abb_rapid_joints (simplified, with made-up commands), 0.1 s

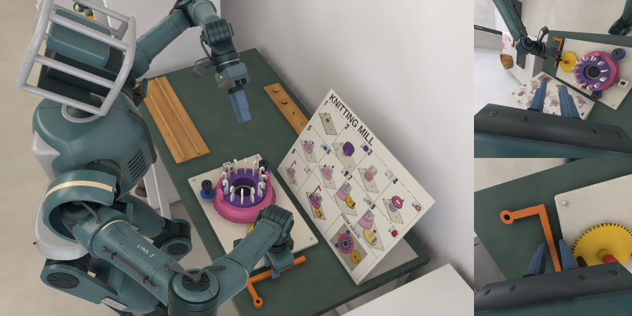R joints 101 46 -116 105 -87 70 -145, 446 -213 24, 0 1 -100, -38 93 0, 26. L joints 104 50 -72 123 -75 64 -78, 386 43 306, 27 -65 -70, -27 65 -71, 26. Torso joints 320. Base. Camera 334 -840 1143, 3 67 -74, 100 -4 0
T_ROB_R: MoveAbsJ [101.0,46.2,-116.1,105.2,-87.0,70.3,-145.4], v10, fine, tool0;
T_ROB_R: g_MoveTo 25.9;
T_ROB_L: MoveAbsJ [103.7,49.6,-72.1,123.2,-75.2,63.8,-77.8], v10, fine, tool0;
T_ROB_L: g_MoveTo 25.5;
Set_torso [319.9];
Set_base [0.0,0.0,0.0];

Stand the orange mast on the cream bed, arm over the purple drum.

T_ROB_R: MoveAbsJ [100.5,46.1,-116.7,105.0,-88.1,69.8,-145.1], v40, fine, tool0;
T_ROB_R: g_MoveTo 0.1;
T_ROB_L: MoveAbsJ [103.8,49.2,-72.2,122.9,-75.2,63.9,-77.7], v20, fine, tool0;
Set_base [-0.1,-0.1,0.0];
